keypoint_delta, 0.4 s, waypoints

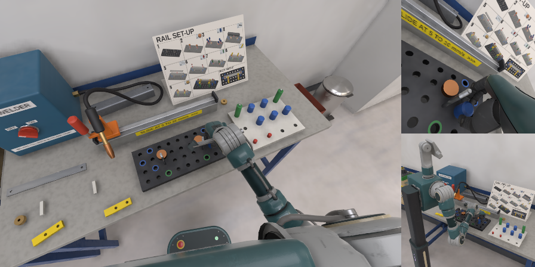R 42 645 344, 2 100 0, -24 1 97, 20, tips 15 28 124, 24 63 125, 5 63 126, -10 42 57, -22 42 52. Base. Head -9 59. Camera 700, 0 86 51, 100 0 0

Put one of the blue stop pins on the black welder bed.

R500503499496500515503500486t501507498i499496499m500496498r500500500l501499501 B500500500
